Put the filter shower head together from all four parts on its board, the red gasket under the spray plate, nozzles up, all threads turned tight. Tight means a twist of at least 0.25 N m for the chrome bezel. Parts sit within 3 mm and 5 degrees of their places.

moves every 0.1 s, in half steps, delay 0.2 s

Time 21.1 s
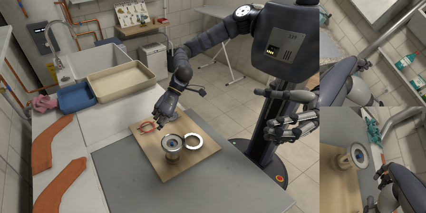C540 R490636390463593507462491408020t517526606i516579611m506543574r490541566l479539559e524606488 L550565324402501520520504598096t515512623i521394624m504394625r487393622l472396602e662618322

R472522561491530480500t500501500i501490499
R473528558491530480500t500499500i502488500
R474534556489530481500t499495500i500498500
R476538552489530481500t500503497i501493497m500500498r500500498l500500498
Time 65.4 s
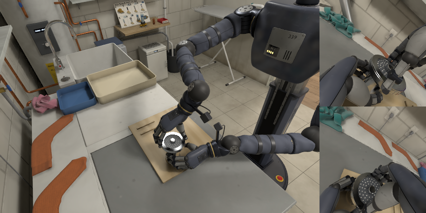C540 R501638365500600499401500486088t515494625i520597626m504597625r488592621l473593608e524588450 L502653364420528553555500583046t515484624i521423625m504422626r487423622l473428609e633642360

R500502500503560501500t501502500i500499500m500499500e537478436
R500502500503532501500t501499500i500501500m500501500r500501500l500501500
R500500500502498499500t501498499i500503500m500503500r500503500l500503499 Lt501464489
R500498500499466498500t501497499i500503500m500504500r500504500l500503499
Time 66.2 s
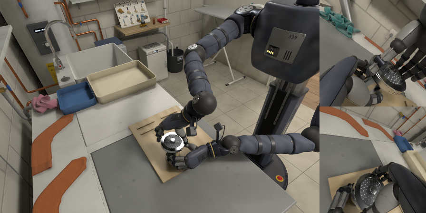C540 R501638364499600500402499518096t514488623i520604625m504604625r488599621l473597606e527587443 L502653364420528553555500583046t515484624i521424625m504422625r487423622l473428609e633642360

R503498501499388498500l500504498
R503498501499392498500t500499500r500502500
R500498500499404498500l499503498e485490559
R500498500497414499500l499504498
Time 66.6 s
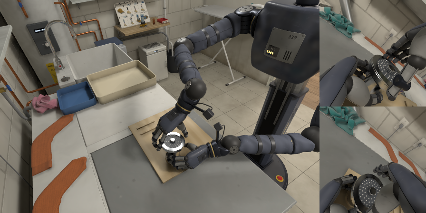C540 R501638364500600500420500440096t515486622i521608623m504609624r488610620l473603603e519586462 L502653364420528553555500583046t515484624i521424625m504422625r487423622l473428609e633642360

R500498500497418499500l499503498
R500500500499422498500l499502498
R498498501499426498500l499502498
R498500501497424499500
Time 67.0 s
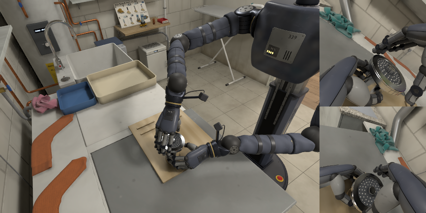C540 R501638365500600500474500403096t515485622i521608623m504609624r488610620l473605602e518585467 L502653364420528553555500583046t515484624i521424625m504422625r487423622l473428609e633642360

R501502502498422501500l500502499
R499502503500428500500t500509502i500493502m500492501r500492501l500495503
R498500501500446500500t500503501i500499500m500499500r500493501l500498501
R498502501500472500500t500507502i500498501m500499500
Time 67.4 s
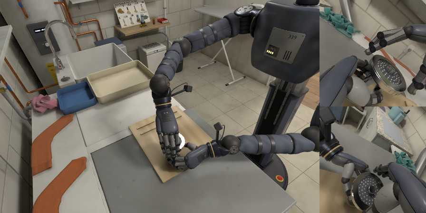C540 R501638365500600500524500403096t515485622i521608623m504609624r488610620l472604603e520588461 L501653364420528553555500583046t515484624i521424625m504422625r487423622l473428609e633642360

R499500503500506500500t500502501i500498501m500494501r500494500l500498501
R499500503501538502500t500507501i500491501m500491501
R499500503501562502500t500508501i500499500m500501500r500500501l499502499e482494558
R503500501498574501500t500502500i499500500m500497500r500499500l499500500
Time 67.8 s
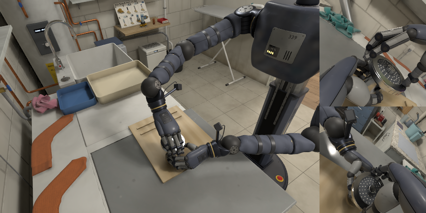C540 R501638365501600500544500410096t515492624i521605625m504605625r488602621l473599605e522588456 L502653364420528553555500583046t515484624i521424625m504422625r487424622l473428609e633642360

R502500499497576499500t501504501i499496501m500498500r500495500l500498501
R503500498499576498500t501509502i499489502m500494500
R503500498500578500500t501519503i500490502m500495500r500497500 Lt502463489m500514496l499501500
R501500497500580500500t501520503
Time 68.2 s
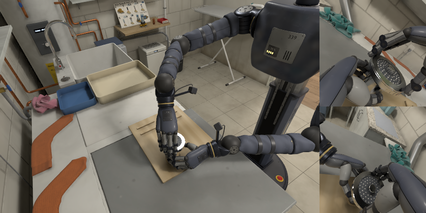C540 R501639365500600500487500401090t514494624i521600625m504600625r488596621l473596607e518585468 L502653364420528553555500583046t515484624i521424625m504422625r487424622l473428609e634642360

R501500497499582498500t501520502m501495501r500499500l500499500
R501500497500590500500i499491502
R500500496500602500500t502518502
R498500497500612500500m500493500r500497500 Ll500502500
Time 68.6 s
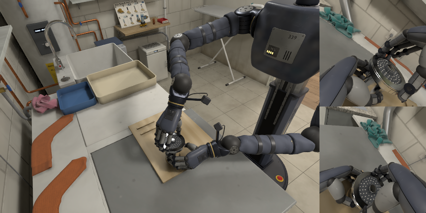C540 R501639365500600500439500421088t514496625i521600625m504599625r488594621l473595607e518585466 L502653364420528553555500583046t516484624i521423625m504422625r487424622l472428609e633642360

R498500497502614499500
R499500498503608501500e547500396
R500500500503600501500m501495500r500500501
R500500500503582501500t501509501i500496501m500497500r500500501
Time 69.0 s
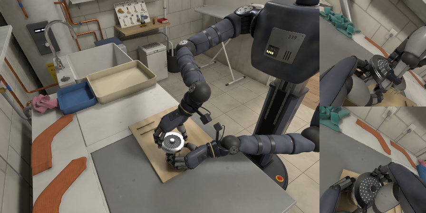C540 R501639364500600499401500490088t514496625i521599626m503599625r487593621l473595607e525588449 L501653364420528553555500583046t516484624i521423625m504422625r487424622l472428609e633642360

R501502502502556499500t501500500i501500500m501500500r500499500e537484438
Rt501499500i500501500m500501500r500501499l500502500
R499498503502492499500t501498500i500502500m500503500r500503499l500503499
R499498503502460499500t500497499i500503499m500504500r500504500l500504498 Lt499463489
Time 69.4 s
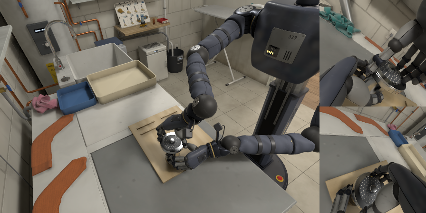C540 R501639364499600499413499550090t513495625i522600626m503600625r487594622l473595607e535585432 L501653364420528553555500583046t516484624i521423625m504422625r487424622l472428609e633642360

R497498504500432500500t500493498i500507497m500508499r500511500l500507496
R499498503500412500500t501491497r500513499l500510495
R499498503501398497500t501494498l499509495
R501498502501392497500l500504497e459492594
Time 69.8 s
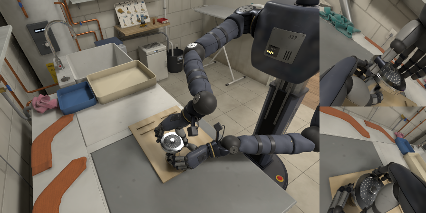C540 R501638364499600500401499514096t514489623i521602625m503606625r487603621l472601604e526586444 L501653364420528553555500583046t516484624i521423625m504422625r487424622l472428609e633642360

R503500501499390498500m501501500
R503500501497396499500
R501498502497406499500e485494552 Ll501502500
R500498500500414500500l500500501
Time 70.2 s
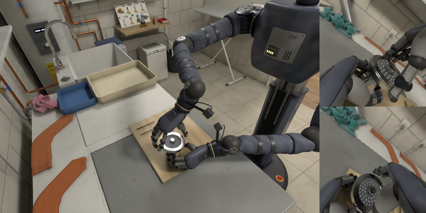C540 R501638364500600500422500438096t515485622i521604625m504609624r487609620l472607600e519585462 L501653364420528553555500583046t516484624i521423625m504422625r487424622l472428609e633642360

R500498500500422500500
R500500500497426499500
R500500500499426498500
R500502500499424498500
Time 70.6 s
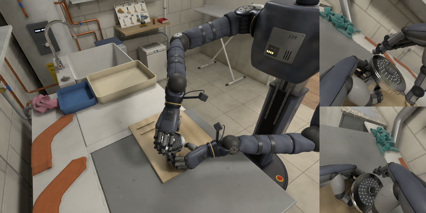C540 R501638364499600501474501403096t515485622i521604625m504609624r487609620l472607600e518584467 L501653364420528553555500583046t515484624i521423625m504422625r487424622l472428609e633642360

R502502499499422498500i500503499m500498501r500499500l500499501
R501504502500432500500t500509503i500491501m500489501r500491501l500491505
R500504500498450501500t500512503i500489501m500487501r500489501l500489506
R500502500500470500500t500511502i500494500m500488500r500492501l500492504
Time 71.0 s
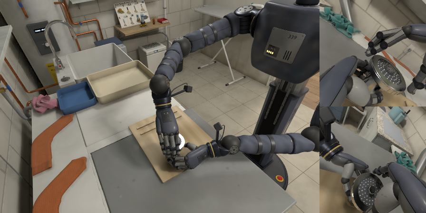C540 R501639365501600500525500403096t515485622i521605625m504609625r487609620l472607601e520587461 L501653364420528553555500583046t515484624i521423625m504422625r487424622l472428609e633642360

Rt500501500i500502500m500495500r500493501
Rt500506501i500497501m500501500r500493500l500497502
Rt500513502i500493501m500499500
Rt500520503i500489501m500497500
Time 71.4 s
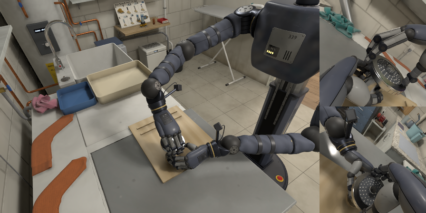C540 R501639364501600500548500412090t515492624i521598625m504597625r487598622l472596606e523588454 L501653364420528553555500583046t516484624i521424625m504422625r487424622l472428609e633642360

R500500500498510501500t500525502i499487501m500494500
R500500500498524501500t500526502m500493500
R500500500500544500500i499486501m500492500r500499500l500501500e485494543
R500500500500564500500
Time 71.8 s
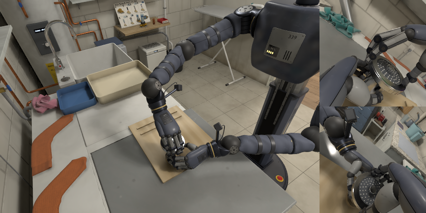C540 R501639364500600500545500411087t515495624i522597625m504597625r487592621l473592608e522588455 L501653364420528553555500583046t516484624i521423625m504422625r487424622l472428609e633642360

R500500500500574500500
R500500500499576498500e492494534
R501500497497574499500e501520518 Lt499463489m500514497l502501499
R499500498500578500500e512544500
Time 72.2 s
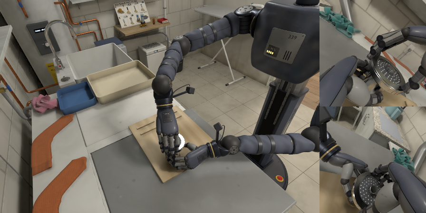C540 R501639365500600501496501400087t515495624i522597625m504597625r487592621l473593608e518585466 L501653364420528553555500583046t516484624i521423625m504422625r487424622l472428609e633642360

R497500499500586500500
R497500499500586500500
R499498498500576500500 Lr502505500l499500500
R499498498500564500500
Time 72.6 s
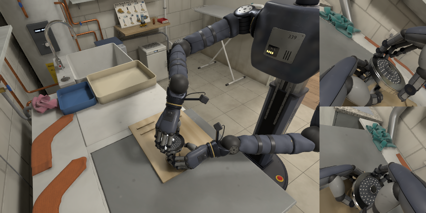C540 R501639364500600500439500420087t514495624i522597625m504597625r487592621l473593608e521592464 L501653364420528553555500583046t515484624i521423625m504422626r487424622l474428609e633642360

R497498499500552500500t504526502
R497498499502542499500
R498498501502538499500t507526502i498486501
R498498501503536501500
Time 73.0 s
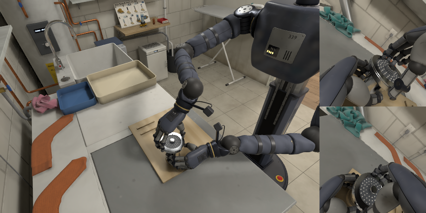C540 R501639364500600499411499454087t512495624i522596625m504597625r487592621l473593608e523594457 L501653364420528553556500583046t515484624i521423626m504422626r488423622l474428609e633642360

R498500501503534501500e507486471 Lt501464489r501507499l499501500
R498498501500532500500t508526502
R497498502500528500500
R497498502502520499500t510526502m499493500
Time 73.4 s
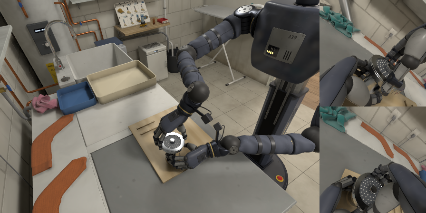C540 R501639364499600499403499477087t511495624i522596625m505597625r487592621l473593608e525592451 L501653365420528554556500583046t514484624i521423626m504422626r488422622l473428609e633641359

R497498504502512499500r500497501 Lt503464490m500515496l498502501
hold
Rt511526502i497487501
hold
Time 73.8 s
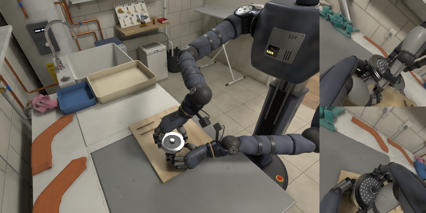C540 R501639364499600499401499486086t512495624i522596625m505597625r487591622l473593608e526592449 L501653365421528554556500583046t513484624i521423626m504422626r488422623l473427609e633641359

L501498502500500500500
hold
Lt505464490l500503500
hold
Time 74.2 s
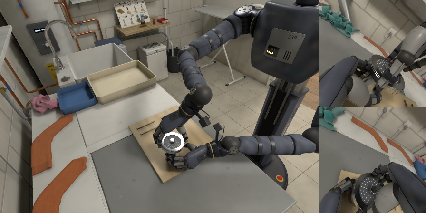C540 R501639364499600499401499486087t514495624i522596625m504597625r487591622l473593608e526592450 L501653365421528555557500582046t513484624i521423626m504422626r488422623l472427609e633641357

Rt507518502i498490501m500495500r500499500 Lt503474494i499517497m500511497r500505499l500502500
R499500503502500499500t502505501i499497500m500499500 Lt501492499i500505499m500503499r500502500l500501500
R501500502502498499500t500499500i500501500m500501500r500501500l500501500 Lt500501500i500499500m500499500r500499500l500499500
Rt500498500i500503500m500503500r500503500l500502499 Lt500502500i500498500m500498500r501497500l500497500
R501498502t500498500i500504500m500504500r500504500l500503499 Lt500503500i500497500m500497500r501496500l500496500
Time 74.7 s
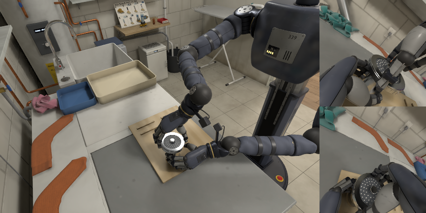C540 R501639364499600500401499485089t515493624i522597625m504597625r487591622l473593608e526592450 L501653365422528555557500582049t514485624i522421626m504421626r488422623l472427609e633641357

R501500502500500500500t500497499i500504500m500505500r500506500l500505498 L500498500t500504500i500496500m500496500r500496500l500495500
Rt500490495i500512496m500512497r500516497l499517490 Lt501512500i500488499m500488499r500489499l499485499
Rt500491496i499511496m500511497r500516497 Lt501516500i499483499m500484499r499484499l501482498
R500496500r501513497 Lt501512500i499489500m500489499r499488499
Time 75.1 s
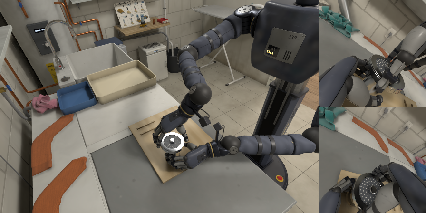C540 R501639364499600500401499485096t515488623i522604624m504604625r487600622l473600605e526592450 L501653365421528554557500582061t514491624i522415626m504414626r488415623l471418610e633641358

R500482500l499506496 Lm500496500
R503466501t501500500l499504497 L503500498l500497499
R507454508495500503500 L515496489500498500500
R513448516489500509500 L527492483
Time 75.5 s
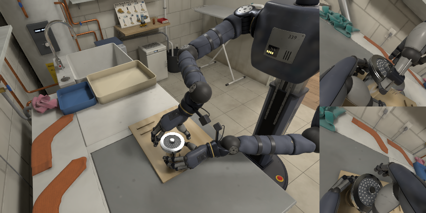C540 R501636364499600500401499485096t514482620i521612621m504612622r488612619l472609599e525592450 L501653365421528554557500582084t514503624i521404626m504404625r487403622l473405607e633641359

R524448530477500520500l500502499 L534488479500498500500
R534450541468500529500e479506573 L536484475
R537456546465500531500e484508571 L538482474
R534462541467500527500e490512560 L541476470
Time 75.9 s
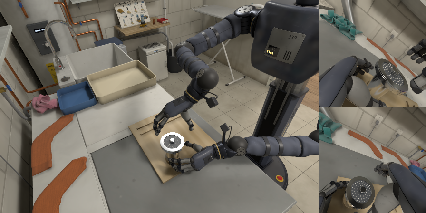C540 R505624370485597483402483486096t515482620i521612621m504612622r488612619l472609599e521591461 L508650360420528553555500583084t514503624i521404626m504404626r487403622l472403606e640642355

R528474530474500519500e496510541 L550468466
R519482517483500511500 L557458459
R508492507494500506500 L561454457
L556456462
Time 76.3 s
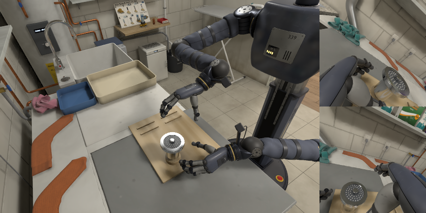C540 R510617376472589465406467491096t515482620i521612621m504612622r488612619l472610598e519592470 L518644354420528553555500584084t514503624i521404626m504404626r487403622l472403606e648640349

R500502500500500500500 L541468470
L524480482
L511490491
hold
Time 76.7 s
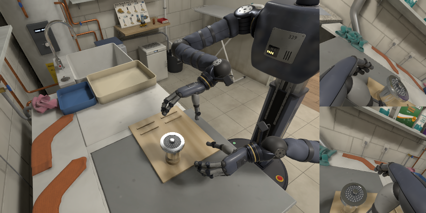C540 R511617376470588463407465492096t515482620i521612621m504612622r488612619l472610598e519593471 L529636346420528553555500583084t514503624i521404626m504404626r487403622l472403606e660634339

L500500500
hold
hold
hold
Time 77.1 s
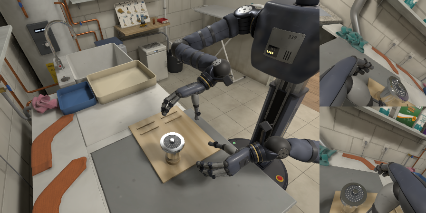C540 R510617376470588463407465492096t515482620i521612621m504612622r488612619l472610598e519593471 L529635346420528553555500583084t514503624i521404626m504404626r487403622l472403606e661634338

hold
hold
hold
hold
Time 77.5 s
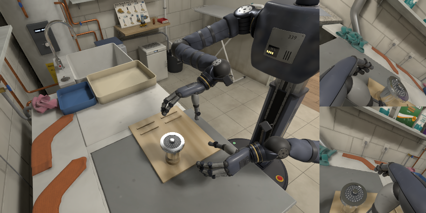C540 R510617376470588463407465492096t515482620i521612621m504612622r488612619l472610598e519593471 L529635346420528553555500583084t514503624i521404626m504404626r487403622l472403606e661634338

hold
hold
hold
hold
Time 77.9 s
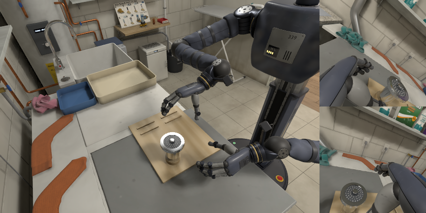C540 R510617376470588463407465492096t515482620i521612621m504612622r488612619l472610598e519593471 L529635346420528553555500583084t514503624i521404626m504404626r487403622l472403606e661634338

done
